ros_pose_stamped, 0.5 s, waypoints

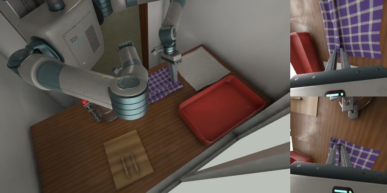R 417 -42 830, 34 -28 -90, -73 52 -44, 16. L 549 140 829, 35 -26 -90, -73 53 -44, 13. Base. Camera 636 -409 1527, -24 46 -86, 91 41 -3
right_pose: {position: {x: 0.4168, y: -0.0418, z: 0.8301}, orientation: {x: -0.442, y: 0.869, z: -0.206, w: 0.089}}
right_gripper: {position: 0.0162}
left_pose: {position: {x: 0.5493, y: 0.1401, z: 0.8293}, orientation: {x: -0.441, y: 0.869, z: -0.200, w: 0.101}}
left_gripper: {position: 0.0134}
base: {forward: 0.0000, left: 0.0000, turn_left: 0.000}

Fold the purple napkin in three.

right_pose: {position: {x: 0.3841, y: -0.0190, z: 0.8428}, orientation: {x: -0.444, y: 0.873, z: -0.188, w: 0.078}}
right_gripper: {position: 0.0158}
left_pose: {position: {x: 0.5164, y: 0.1640, z: 0.8424}, orientation: {x: -0.445, y: 0.873, z: -0.179, w: 0.092}}
left_gripper: {position: 0.0161}
